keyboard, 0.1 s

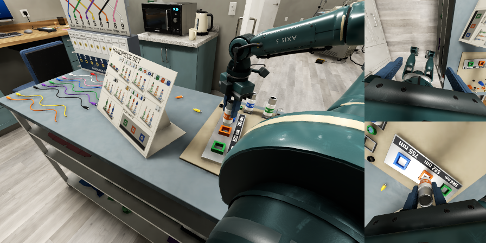R 165 330 482, 0 100 0, 40 0 -92, 33. L -241 54 129, 0 100 0, 68 0 73, 110. Base. Head -47 38. Camera 455, 0 62 79, 100 0 0

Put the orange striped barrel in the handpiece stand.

R> f4 x8
